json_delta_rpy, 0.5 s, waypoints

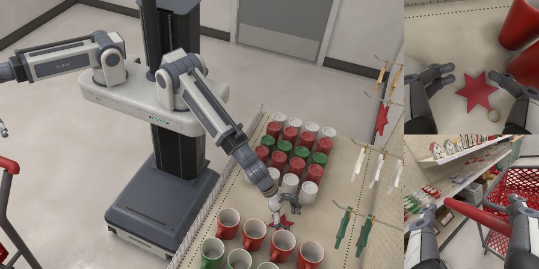R 590 -252 368, 72 63 -29, 63 -77 -13, 126, tips 0 -75 146, 12 74 147, -12 74 147. L 227 702 45, 2 64 -76, 99 -12 -8, 56, tips 0 37 135, 12 -36 136, -12 -36 136. Camera 996 720 1198, -63 -31 -71, -44 90 0

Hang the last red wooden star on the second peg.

{"right": {"position": {"x": 0.1, "y": 0.0, "z": -0.1}}, "left": {"position": {"x": 5.7, "y": -2.5, "z": -34.6}, "rotation": {"roll": -0.4, "pitch": -0.1, "yaw": -0.5}, "grip": 0.45, "thumb": {"thumb_x": 0.0, "thumb_y": 0.0, "thumb_z": -0.1}, "index": {"index_x": 0.0, "index_y": 0.0, "index_z": 0.1}, "middle": {"middle_x": 0.0, "middle_y": -0.3, "middle_z": 0.1}}}
